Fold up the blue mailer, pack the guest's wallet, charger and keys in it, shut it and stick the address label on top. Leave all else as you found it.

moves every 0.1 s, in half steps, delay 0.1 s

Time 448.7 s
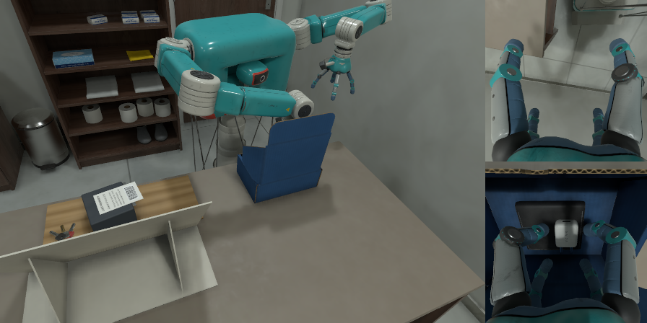C541 R546655436500600500593500462063t500462623i538500623m500538623r462500623e478585415 L592622509501600500402501519126t500573623i572500623m500427623r427500623e635567567

Rr499500500
hold
R498496501t500498500i502500500m500501500r498500500
R493488503
R483476507500502500500
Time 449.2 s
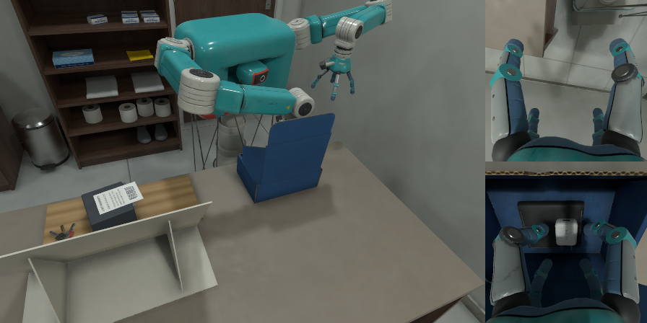C541 R545654436500600500593500462064t500461623i539500623m500539623r461500623e478584415 L592622509501600500402501519126t500573623i572500623m500427623r427500623e635567567

R467466514e473470494
R450460521
R429454526500502500500
R412452529
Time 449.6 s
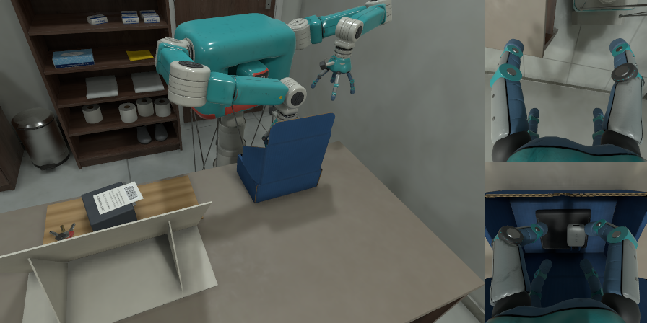C541 R537647440500600500592500461065t500460623i540500623m500539623r460500623e472579414 L592622509500600500402501519126t500573623i572500623m500427623r427500623e635567567

R400460526500502500500
R390472517
R386480503501504502500
R385486491
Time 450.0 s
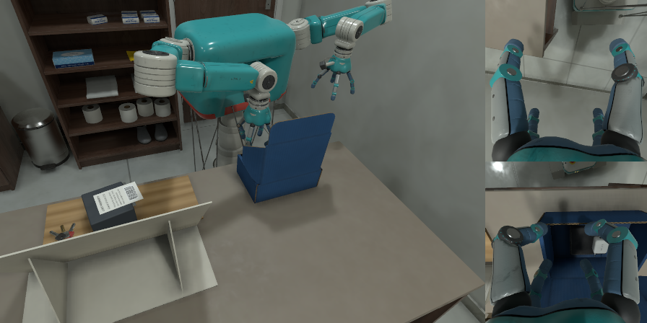C541 R515639444501600500592499460065t500460623i540500623m500539623r460500623e454572412 L592622509500600500402500519126t500573623i572500623m500427623r427500623e635567567

R384492478e371486514
R385496467500502500500
R391496454500504500500
R394496446
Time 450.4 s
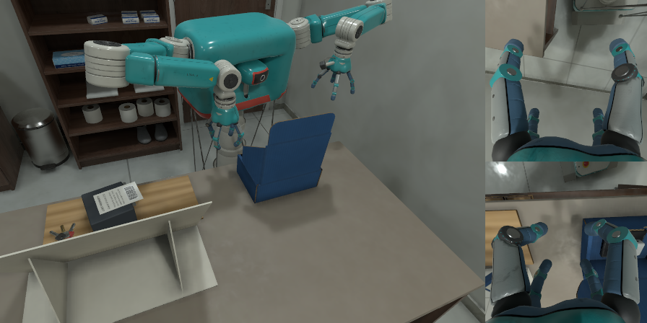C541 R491638438501600500591499458065t500460623i540500623m500539623r460500623e427570415 L592622509500600500402501519126t500573623i572500623m500427623r427500623e635567567

R398496440501502502500
R401496436501502502500
R400496434500504500500
R399498433
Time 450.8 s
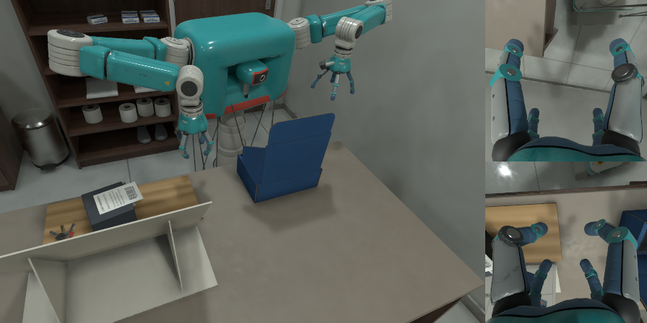C541 R469638424501600500590500456065t500460623i540500623m500539623r460500623e400570428 L592622509500600500402501519126t500573623i572500623m500427623r427500623e635567567

R399498433498502501500
R400500434499502503500
R398500435
R398500435500502500500
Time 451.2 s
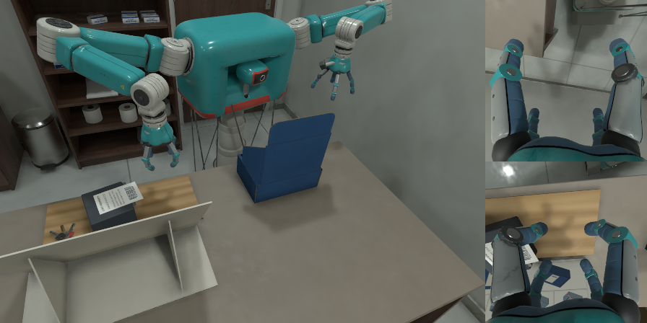C541 R447638410500600500589500454065t500460623i540500623m500539623r460500623e386569443 L592622509500600500402501519126t500573623i572500623m500427623r427500623e635567567

R400500434500504500500
R400500434
R402500434498502501500e490506513
R401500432498502501500
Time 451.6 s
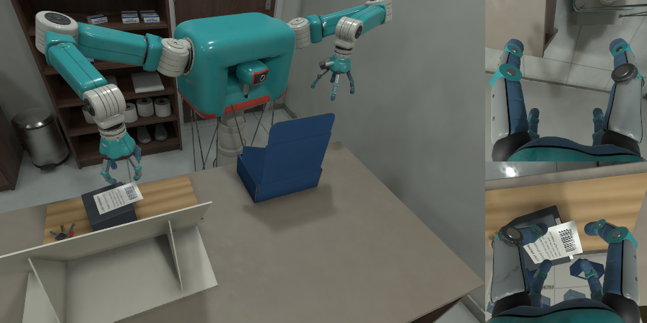C541 R425639396500600501588500452065t500460623i540500623m500539623r460500623e382568451 L592622509501600500402501519126t500573623i572500623m500427623r427500623e635567567

R402504429498502501500
R406510428
R414518428498502501500
R423526433
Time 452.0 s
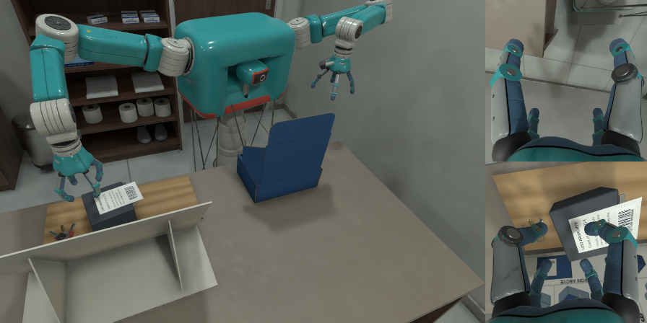C541 R405641380500600500587500451065t500460623i540500623m500539623r460500623e382570449 L592622509501600500402501519126t500573623i572500623m500427623r427500623e635567567

R436528443498502501500
R452528453
R469524470
R481520482
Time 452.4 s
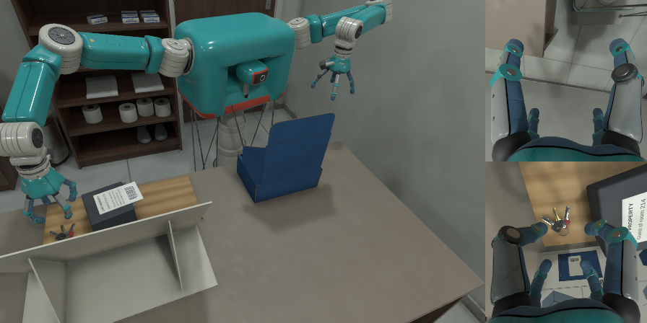C541 R392647369500600500587500450065t500460623i540500623m500539623r460500623e387573439 L592622509501600500402501519126t500573623i572500623m500427623r427500623e635567567

R491510493
hold
hold
hold
hold
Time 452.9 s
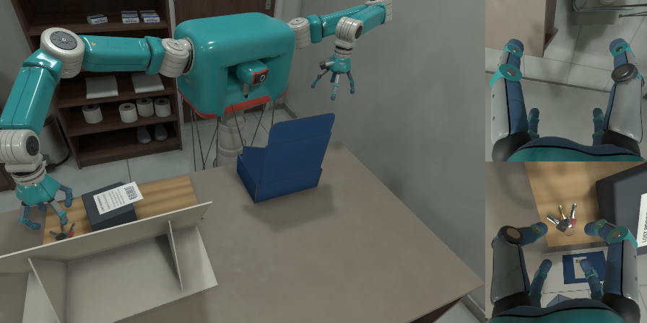C541 R390649367500600500587500450065t500460623i540500623m500539623r460500623e389574437 L592622509501600500402501519126t500573623i572500623m500427623r427500623e635567567

R498520496500504500500
R498546494500508500500
R498566496
R499572498
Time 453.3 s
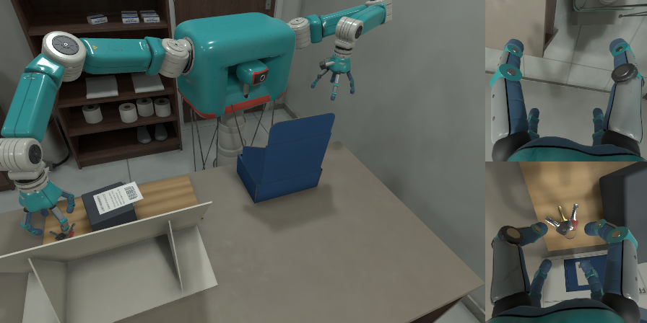C541 R390656366500600500585500447065t500460623i540500623m500539623r460500623e390576435 L592622509501600500402501519126t500573623i572500623m500427623r427500623e635567567

R500562500500502500500
R501548502
R499532503
R499518503
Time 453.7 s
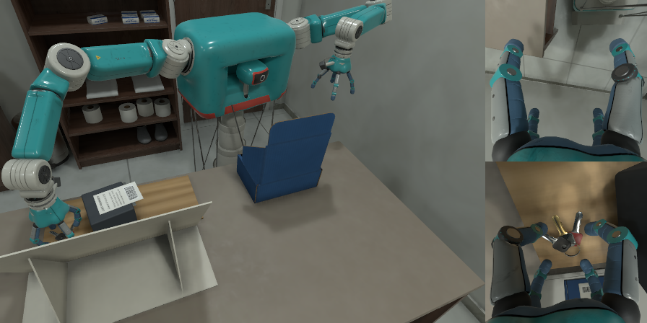C541 R390669366500600500585500447065t500460623i540500623m500539623r460500623e393581431 L592622509501600500402501519126t500573623i572500623m500427623r427500623e635567567

R500506500
Rr500500501
Ri500500501m500501501
hold
Rt500504501i496500501m500496501r504500501
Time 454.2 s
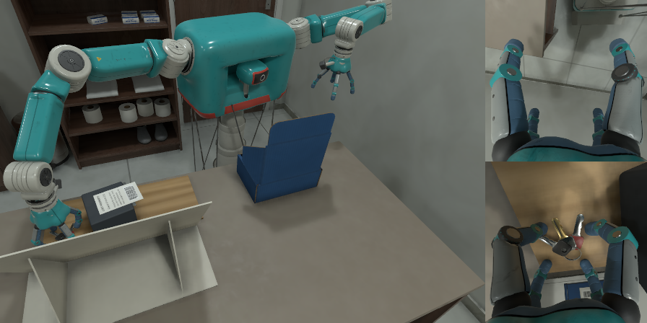C541 R390670366500600500585500447065t500460623i540500623m500539623r461500623e393582430 L592622509501600500402501519126t500573623i572500623m500427623r427500623e635567567

Ri495500500m500495500r505500500
Rt500505500m500494500
Rt500506500i495500500r506500500
Ri495500500m500494500
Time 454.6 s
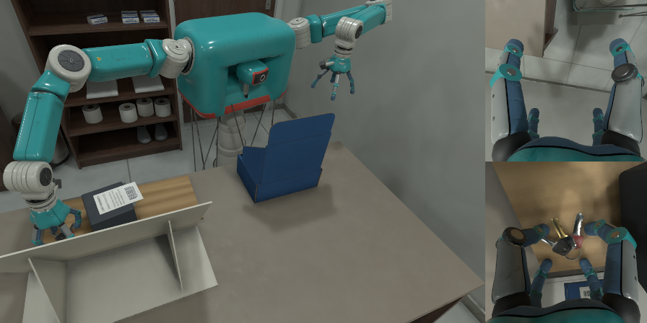C541 R390670366500600499584500446060t500463624i539500623m500537624r462500623e393582430 L592622509501600500402501519126t500573623i572500623m500427623r427500623e635567567

Ri495500500r505500500
Rt500507499i495500500m500494499r505500500
Rt500507499i495500500m500493499r505500500
Ri495500500r505500500
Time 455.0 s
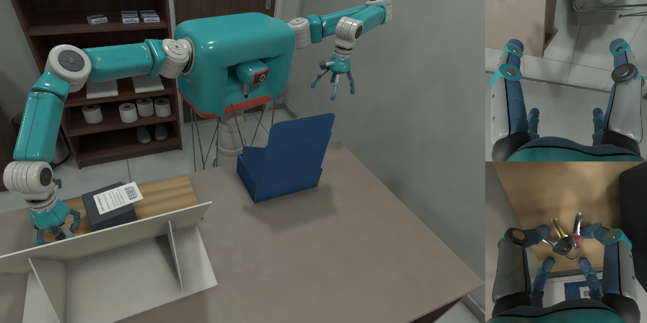C541 R390670366500600500584500446057t500465624i533500623m500536624r468500623e393582430 L592622509501600500402501519126t500573623i572500623m500427623r427500623e635567567

Ri495500500m500494500r505500500
Rt500506500i495500500m500501500r506500500
Rt500506500i495500500m500501500
Rt500505500i494500500r506500500
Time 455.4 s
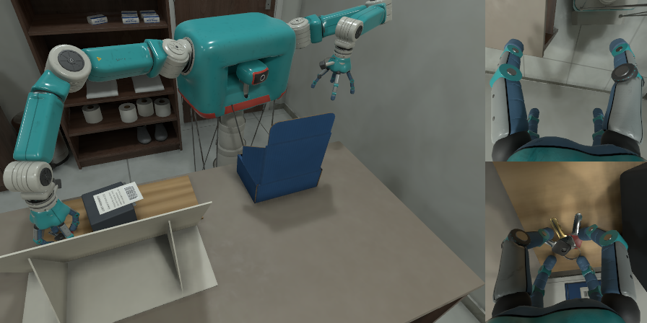C541 R390670366499600499584500446047t500471623i530500623m500531623r471500624e393582430 L592622509501600500402501519126t500573623i572500623m500427623r427500623e635567567

Rt500506500r507500500
Rt500506500i493500499r508500499
Rt500506500i492500499r509500499
Rt500502500i498500499
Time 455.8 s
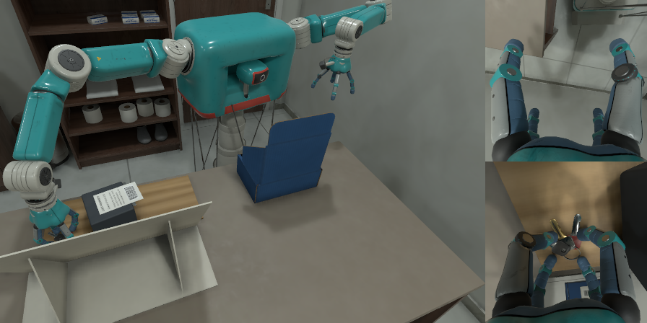C541 R390669366499600499584500446042t500477624i527500624m500533623r472500624e393582431 L592622509501600500402501519126t500573623i572500623m500427623r427500623e635567567

Rt500500499r509500499
Rr505500499
Rt500509497i488500496m500490497r511500496
Rt500516494i478500491m500480493r519500491
Rt500520491i471500487m500474490r526500486
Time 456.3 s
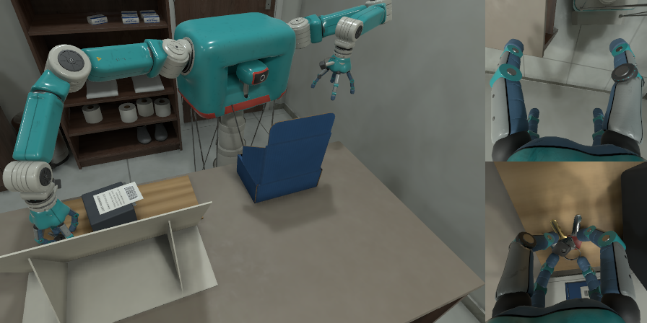C541 R390670366499600499584500446040t500478623i527500624m500532623r476500624e393582431 L592622509501600500402501519126t500573623i572500623m500427623r427500623e635567567

Ri472500486m500477491
hold
Ri473500486m500479491
Rr518500490
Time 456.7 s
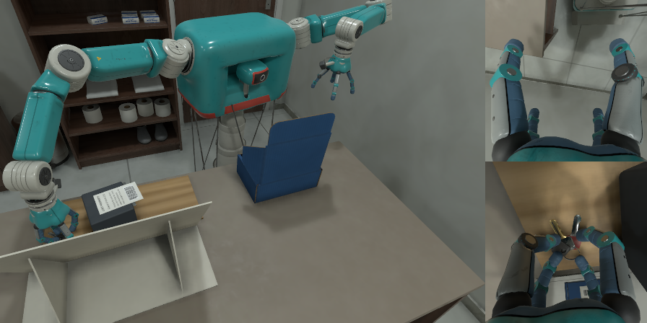C541 R390669366500600499584500446033t500481622i527500624m500528622r484500621e393582431 L592622509501600500402501519126t500573623i572500623m500427623r427500623e635567567

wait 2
R501496502
R501484502
R499462503
R501442502t500514493i483500491r510500494
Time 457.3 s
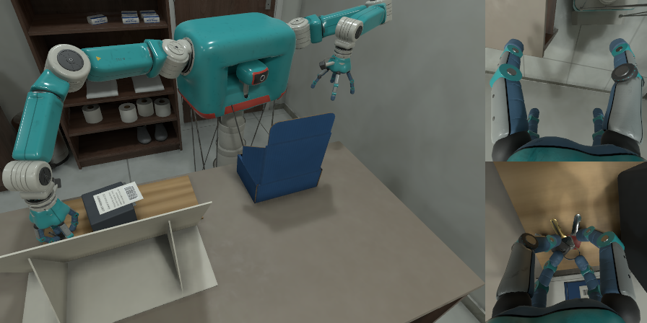C541 R390669366500600500585500447030t500484622i518500621m500527622r491500618e393581431 L592622509501600500402501519126t500573623i572500623m500427623r427500623e635567567

R501426506i496500499m500479491r503500499
R505414511
R509410520500498500500
R519414533
